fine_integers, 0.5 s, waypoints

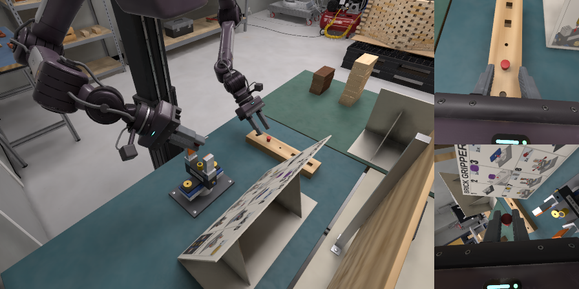R 362 -319 1083, 62 51 -60, -56 -25 -79, 16. L 396 51 879, 72 -16 -67, -21 -98 0, 38. Base. Camera 620 -633 1455, -39 61 -68, 85 53 -2
36193,-31869,108254,-19381,11209,-4000,1629,39578,5050,87932,27811,-2906,12302,3837,0,0,0

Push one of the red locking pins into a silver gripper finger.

33553,-39087,99398,-16005,14088,-1774,35,39572,5047,87939,27807,-2900,12305,3837,-11,14,0
